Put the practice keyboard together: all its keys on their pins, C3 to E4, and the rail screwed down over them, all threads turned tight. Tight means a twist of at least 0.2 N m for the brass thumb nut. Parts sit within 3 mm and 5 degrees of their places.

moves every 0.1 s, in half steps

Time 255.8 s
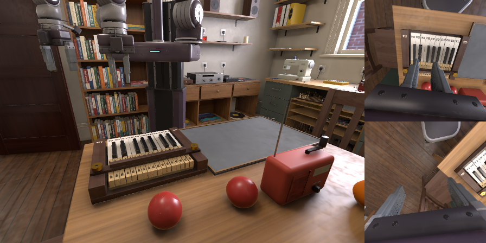C521 R389515415500600500596500473094e401396445 L453520387500600499594500535028e476406416

L505480531
hold
L503500501
hold
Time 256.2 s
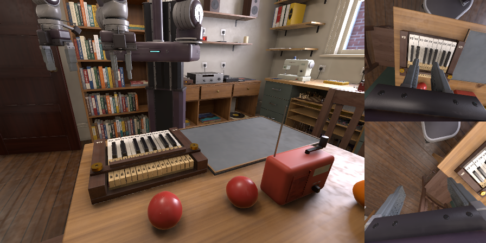C521 R389515415500600500596500473094e401396445 L453519389500600500592500538028e477404418

hold
hold
hold
hold
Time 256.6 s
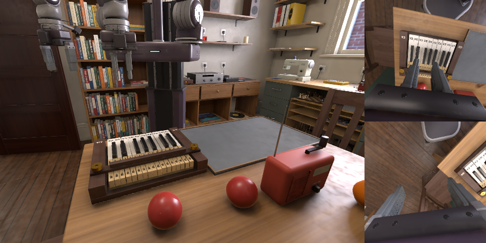C521 R389515415500600500596500473094e401396445 L453519389500600500592500538028e477403418

hold
hold
hold
hold
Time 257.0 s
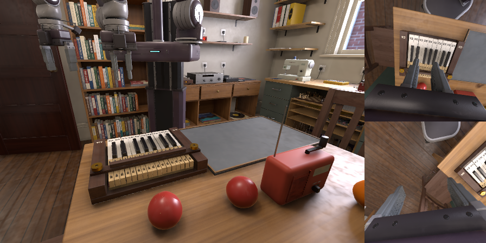C521 R389515415500600500596500473094e401396445 L453519389500600500592500538028e477403418

hold
hold
hold
hold
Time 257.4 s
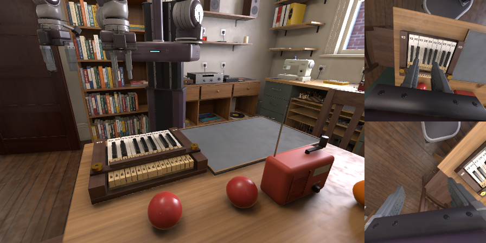C521 R389515415500600500596500473094e401396445 L453519389500600500592500538028e477403418

done
